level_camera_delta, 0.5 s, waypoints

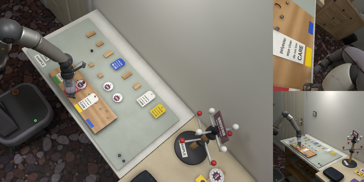R -192 1233 537, 1 100 0, 17 0 -99, 14, tips 12 21 104, 13 59 105, 5 37 62, -8 34 55. Base. Camera 1314, 10 90 42, 99 -11 0

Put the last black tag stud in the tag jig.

R501500500500500500501t500500500i500500500m500500500r500500500 B501374501
